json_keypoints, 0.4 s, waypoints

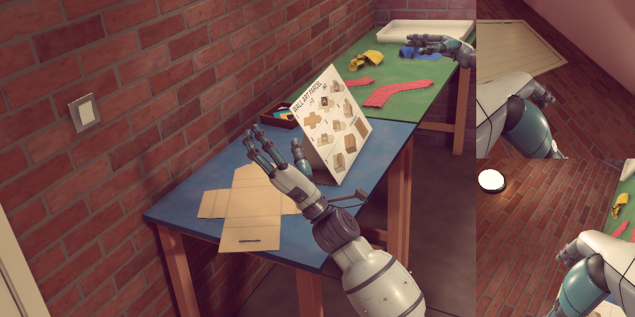R 703 -197 345, 60 79 14, 79 -61 -1, 119, tips 21 -14 152, 30 130 154, 6 130 155. L 548 524 341, 80 -30 51, 3 -84 -54, 119, tips 21 14 152, 30 -130 154, 6 -130 154. Base. Camera -264 1124 847, 75 -46 -47, -57 -81 -13
{"right": {"points": [630.7, -291.7, 328.0, 647.7, -155.2, 345.8, 758.1, -239.6, 344.8], "thumb": [21.3, -13.5, 151.9], "index": [30.0, 129.6, 153.6], "middle": [5.7, 130.2, 154.5]}, "left": {"points": [451.1, 559.6, 279.8, 549.8, 465.1, 303.7, 545.5, 581.9, 378.9], "thumb": [21.4, 13.6, 151.9], "index": [29.9, -129.6, 153.6], "middle": [5.8, -130.1, 154.5]}, "base": [0.0, 0.0, 0.000]}

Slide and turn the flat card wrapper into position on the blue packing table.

{"right": {"points": [631.0, -291.7, 327.8, 648.0, -155.2, 345.6, 758.4, -239.6, 344.5]}, "left": {"points": [515.2, 551.2, 258.7, 585.0, 436.2, 225.2, 636.9, 524.3, 319.3], "thumb": [21.3, 13.5, 151.9], "index": [29.9, -129.5, 153.6], "middle": [5.7, -130.0, 154.5]}}
